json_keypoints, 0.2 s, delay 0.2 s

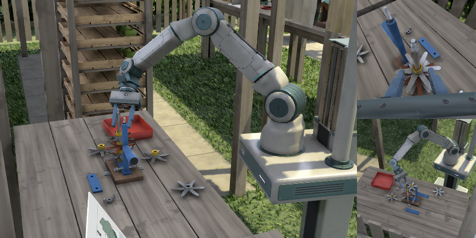R 595 -187 159, 24 66 -71, 94 -34 0, 46. Camera 668 1321 791, -17 -91 -38, -98 18 1
{"arm": {"points": [566.4, -266.1, 244.6, 564.3, -175.6, 159.3, 625.9, -198.2, 159.0]}}

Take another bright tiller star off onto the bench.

{"arm": {"points": [575.3, -243.9, 221.6, 573.7, -153.4, 136.3, 635.2, -176.1, 136.2]}}
